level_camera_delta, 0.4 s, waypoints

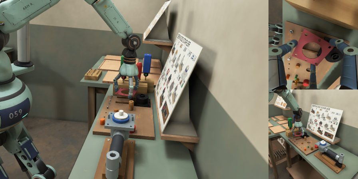R -3 394 964, 0 100 0, 96 0 -26, 100, tips 0 -57 147, 52 28 147, -51 28 147. Base. Camera 466, 3 37 93, 100 -8 0

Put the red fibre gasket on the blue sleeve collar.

R498413461500533501485t500505500i487497500m514496500 B499500500
